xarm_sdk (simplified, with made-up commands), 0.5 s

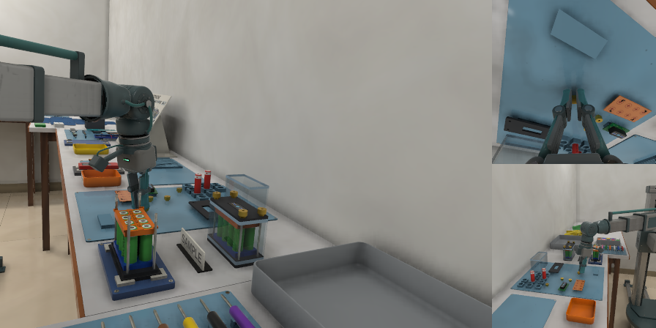R 443 -559 831, 8 -13 -99, 87 50 0, 7. Base. Camera -307 -379 1086, 84 -50 -19, -50 -86 9
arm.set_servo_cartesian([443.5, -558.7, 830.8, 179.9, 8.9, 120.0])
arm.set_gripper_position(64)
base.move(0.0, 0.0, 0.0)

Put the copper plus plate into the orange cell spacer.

arm.set_servo_cartesian([443.5, -558.8, 828.6, 179.9, 8.8, 120.1])
arm.set_gripper_position(287)
base.move(-0.2, 0.0, 0.0)
